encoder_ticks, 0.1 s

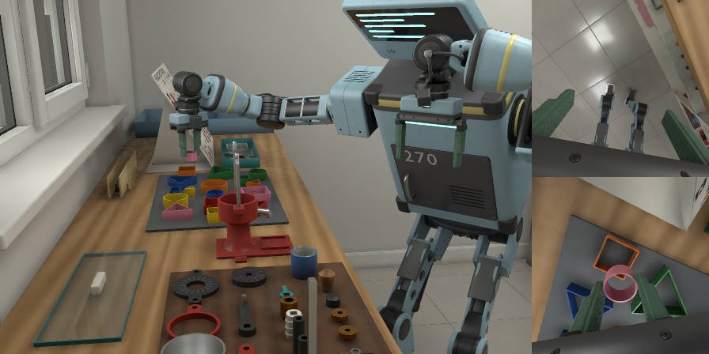R joints 10 79 47 83 75 -113 81, 347 -692 940, 1 -1 -100, -99 13 -2, 39. L joints 145 30 -86 109 115 -98 82, 421 99 1050, 0 0 -100, 0 -100 0, 110. Torso joints 349. Base. Camera 1476 542 1328, -74 -61 -28, -63 77 -2
2164,2945,2580,2995,2905,768,2973,39,3695,2394,1072,3293,3356,934,2978,110,349,0,0,2048

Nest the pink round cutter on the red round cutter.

2027,2901,2729,3082,2916,737,3067,33,3694,2394,1071,3294,3354,935,2978,110,350,0,0,2048
